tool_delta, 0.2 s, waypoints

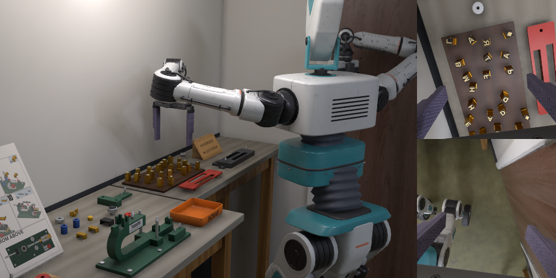R 528 392 2221, 0 100 0, 82 0 57, 128. L -116 500 1995, 0 100 0, 85 0 -52, 128. Base. Camera 632, 1 24 97, 100 -2 0

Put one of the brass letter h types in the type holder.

R500500500 L474474540500500510460 B500500500
